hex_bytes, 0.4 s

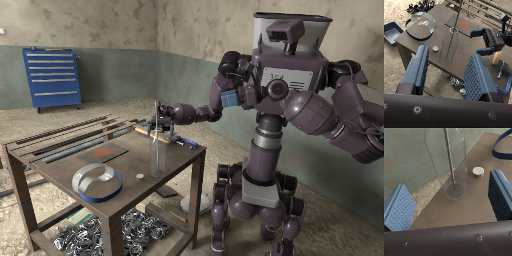R -119 428 963, 6 22 -97, -100 0 -6, 94. L 132 202 781, -95 27 12, 13 0 99, 47. Camera 577, 3 38 92, 100 -7 0

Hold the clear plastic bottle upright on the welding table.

done
